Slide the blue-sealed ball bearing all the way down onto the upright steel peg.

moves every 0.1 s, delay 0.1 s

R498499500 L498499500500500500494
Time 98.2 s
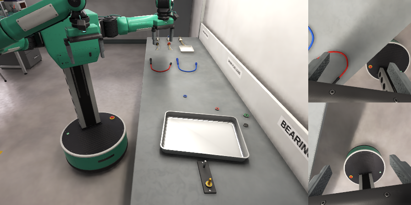C535 R433573431501600500415500448110e346551417 L514585527500600499415500448110e521570610

L501502496500501500500
L505508489500503500487
L512516479500506500500
L518524469500509500486
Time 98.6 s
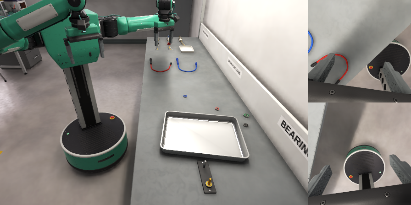C535 R433572431501600500415500448110e346551417 L517588522500600500412499452091e523571607

L522528462500511500500
L523530460500512499486
L523530460499512499500
L523530461499512499486
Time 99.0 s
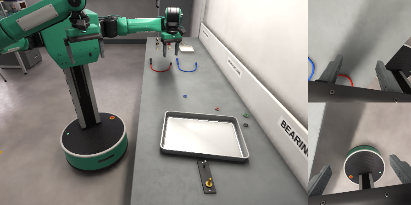C535 R433573431501600500415500448110e346551417 L527601505499600500405499468063e526575594

L523531461500512499500e505508464
L522532461500512499497
L521535463499512499500
L519539466499512500500
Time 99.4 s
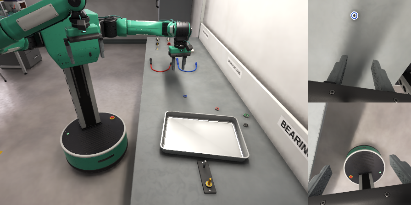C535 R433573431501600500415500448110e346551417 L537616488499600500401499485046e527579579

L517540471499511500500
L514540476499510499500
L510536482499509499500
L506531487499508499500
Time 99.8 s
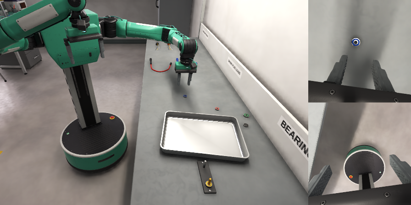C535 R433572431501600500415500448110e346551417 L543633477499600500400499500046e526586569

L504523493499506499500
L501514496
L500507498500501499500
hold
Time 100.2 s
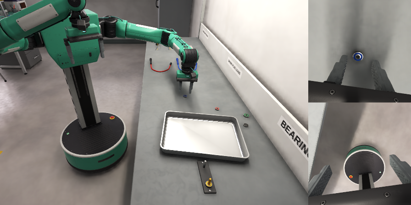C535 R433572431501600500415500448110e346551417 L545641475500600500400500506046e526589566

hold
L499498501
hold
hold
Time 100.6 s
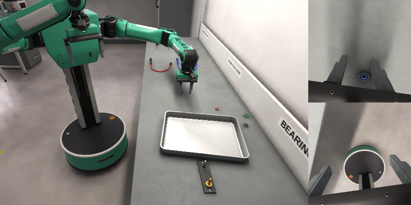C535 R433572431501600500415500448110e346551417 L545641475500600500400500506046e526589566

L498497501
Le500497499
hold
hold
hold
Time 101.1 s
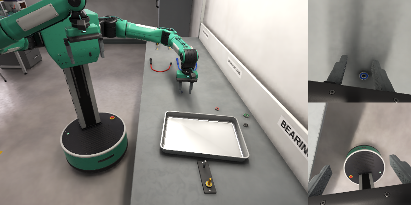C535 R433572431501600500415500448110e346551417 L545640475500600500400500506046e526588567

L496499508
L493500516
L491501523
L491503525
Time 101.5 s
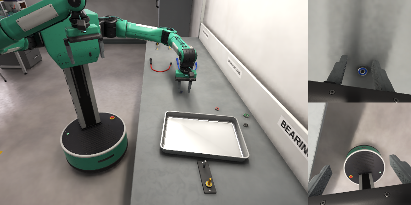C535 R433572431501600500415500448110e346551417 L543641481500600500400500506046e526588573

L493508520
L495512512
R499500500 L497510505
L498507501
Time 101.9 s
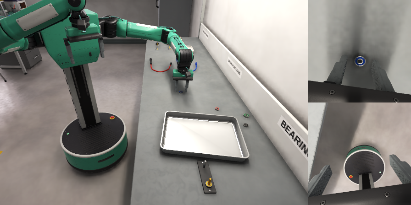C535 R433573431501600500415500448110e346551417 L541645487500600500400500506046e526589579

hold
hold
L498498500500500500460
L498499500500500500460
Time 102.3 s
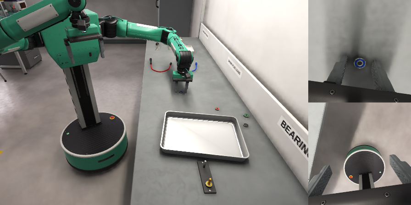C535 R433573431501600500415500448110e346551417 L541646487500600500400500506036e526589579

L499499500500500500464
hold
L499497501
L499490501
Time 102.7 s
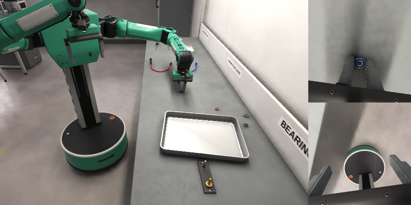C535 R433573431501600500415500448110e346551417 L541646487500600500400500506021e526589579

L499481500
L498467500
L498458500e502486497
L499462500
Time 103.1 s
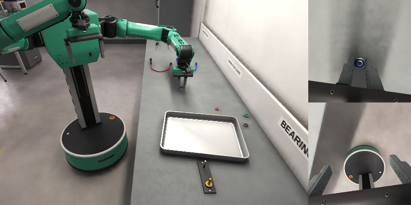C535 R433573431501600500415500448110e346551417 L541634487500600499400500506021e527585579

L499474500
L499487500
hold
hold
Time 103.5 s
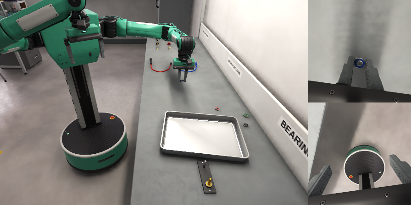C535 R433573431501600500415500448110e346551417 L541627487500600500400500506021e527583578

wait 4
L498499500
hold
hold
hold
B501499500
B505497500
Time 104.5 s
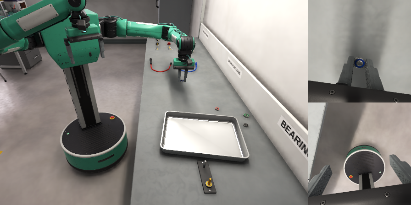C535 R433572431501600500415500448110e346551417 L541628486500600500400500506021e527583578

B512494500
B518490500
B524486500
B530483500
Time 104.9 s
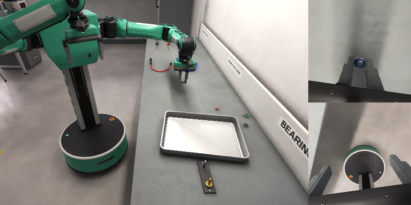C535 R433573423500600500415500448110e346551408 L541628478499600500400500506021e527583569

B535480500
B539477500
B544475501
B549473501
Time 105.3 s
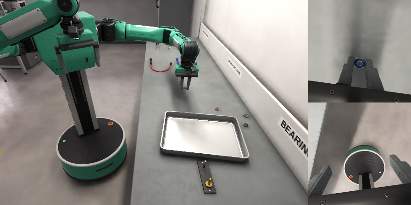C535 R433572404501600500415500448110e347551389 L541627459500600500400500506021e528583550

B551471500
B554468500
B557467500
B557467500
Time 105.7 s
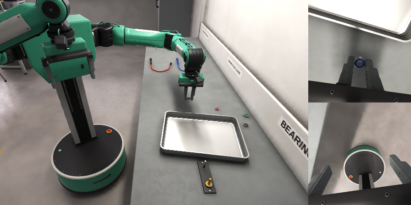C535 R434573377501600500415500448110e348551363 L542628432500600500400500506021e528583524

B558467500
B559467500
B558467500
B556468501
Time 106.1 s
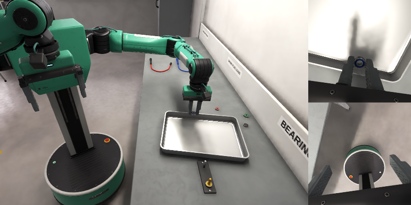C535 R436573348501600500415500448110e349551334 L543628404500600500400500506021e529583495

B555468501
B553470500
B550472500
B546474500
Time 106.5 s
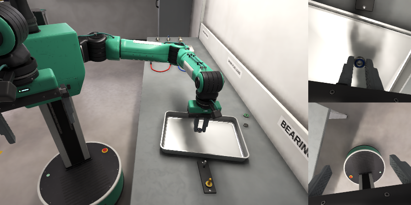C535 R436573322501600500415500448110e350551307 L544627378500600500400500506021e530583469

B541476500
B536479500
B532482500
B526485500
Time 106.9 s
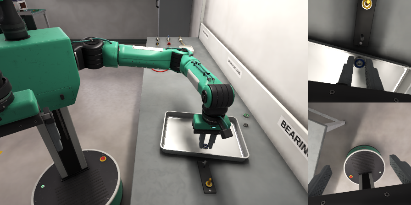C535 R437573303501600500415500448110e351551289 L545627359500600500400500506021e531583451

B520488500
B514492500
B508496500
hold
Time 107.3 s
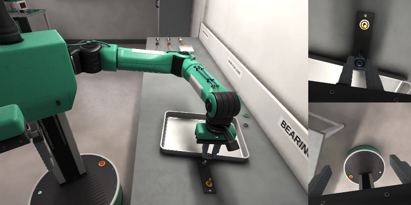C535 R437573296501600500415501448110e351551281 L545628351500600500400500506021e531583443

hold
hold
hold
hold
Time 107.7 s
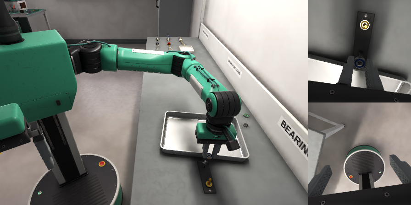C535 R437572296501600500415500448110e351551281 L545627352500600500400500506021e531583443

L498505503
L496511506
L496514506
L497513504
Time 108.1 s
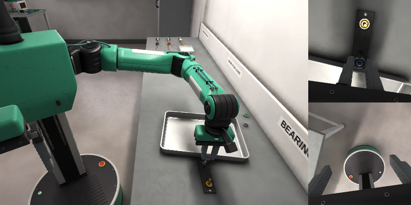C535 R437573296501600500415500448110e351551281 L544632353500600500400500506021e531584445

L497510502
L498506501
L499502500
hold
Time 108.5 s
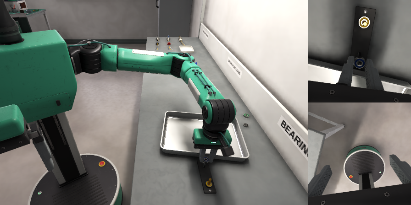C535 R437573296501600500415500448110e351551281 L544635354500600500400500506021e530585446

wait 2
L498499501
L498500501
L498502501
L499504501
L499504501
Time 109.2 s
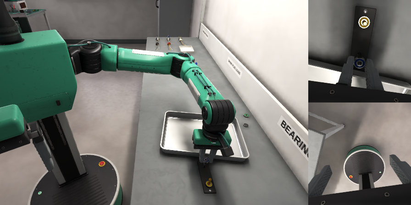C535 R437573296501600500415500448110e351551281 L544636354500600500400500506021e530586446

L498505500
L498504500
L499504500
L499504500
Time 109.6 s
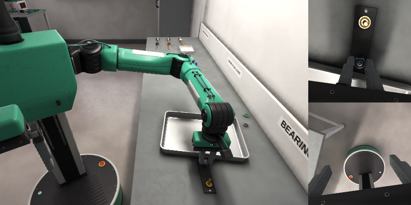C535 R437573296501600500415500448110e351551281 L544639354500600500400500506021e530586446

L498504501
L498504501
L498504500
L498504500
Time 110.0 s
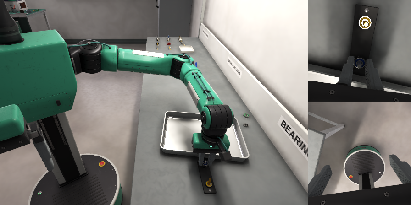C535 R437573296501600500415500448110e351551281 L544641354500600500400500506021e530587446

L498504500
L498504500
L498504500
L498504501
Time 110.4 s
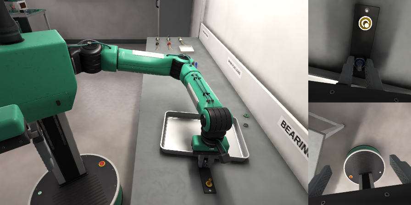C535 R437573296501600500415500448110e351551281 L544643354500600500400500506021e530588446

L498504501
L498503500
L498502500
hold
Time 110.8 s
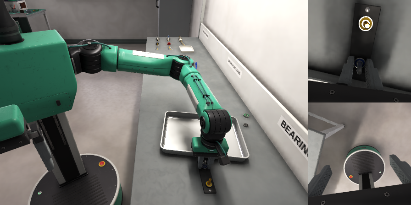C535 R437572296501600500415500448110e351551281 L544645354500600500400500506021e530588446

hold
L499499500
hold
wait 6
L499499500500500500525
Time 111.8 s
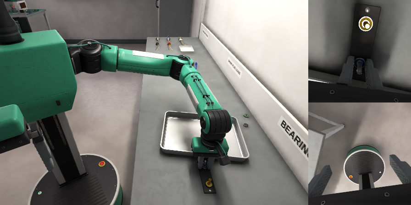C535 R437573296501600500415500448110e351551281 L544645354500600500400500506021e530588446

hold
hold
hold
L498498501
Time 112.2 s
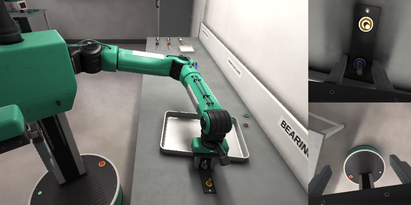C535 R437573296501600500415500448110e351551281 L544645354499600500400499506046e530589446

L498495501
L499490501
L499479500
L499466500
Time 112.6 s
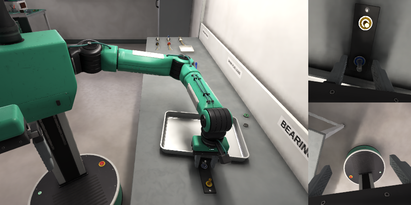C535 R437573296501600500415500448110e351551281 L544641354500600500400500506046e530587446

L498458500
L499456500
L499464500
L499475500
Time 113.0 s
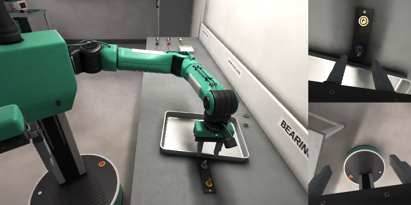C535 R437572296501600500415500448110e351551281 L544624354500600500400500506046e531583445

L499485500
hold
hold
hold
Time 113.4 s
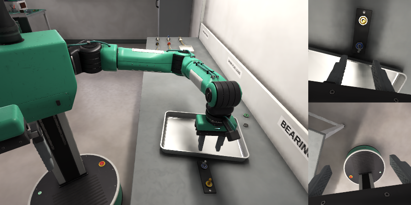C535 R437573296501600500415500448110e351551281 L544621354500600500400500506046e531582445

hold
hold
hold
hold
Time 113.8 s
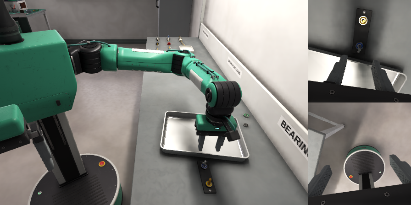C535 R437573296501600500415500448110e351551281 L544621354500600500400500506046e531582445

hold
hold
hold
hold
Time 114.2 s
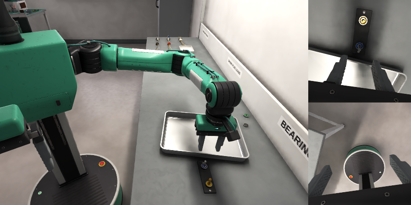C535 R437573296501600500415500448110e351551281 L544621354500600500400500506046e531582445

done
